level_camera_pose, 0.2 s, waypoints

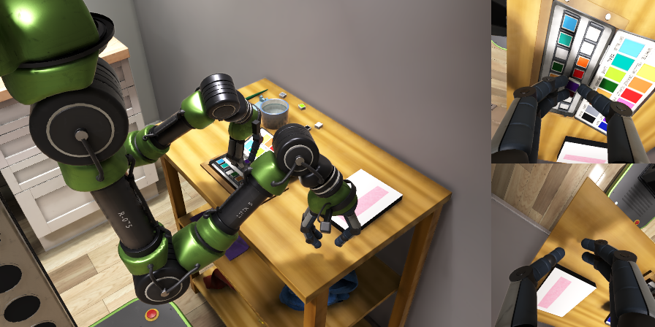R 124 709 588, 0 100 0, -98 0 21, 25, tips 0 -21 145, 12 21 147, -12 20 147. L -39 721 861, 0 100 0, 64 0 77, 11, tips 0 15 145, 12 -16 147, -12 -12 146. Base. Camera 771, -4 65 76, 100 6 0
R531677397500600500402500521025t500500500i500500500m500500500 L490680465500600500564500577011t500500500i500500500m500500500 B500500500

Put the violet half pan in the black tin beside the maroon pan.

Rt500499500 L498681457501600500560500580000t500497499i500504499
